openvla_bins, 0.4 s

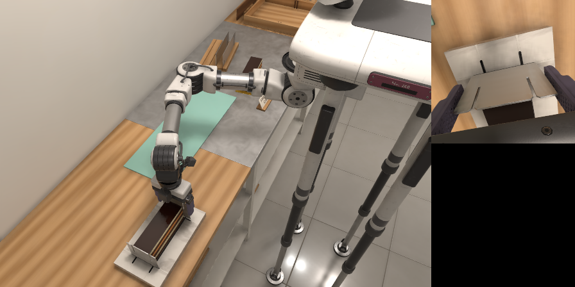R -125 189 1050, 3 67 74, 88 33 -34, 100. Base. Camera 984, -2 -67 -74

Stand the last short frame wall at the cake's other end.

128 131 129 128 128 128 217 128 128 128
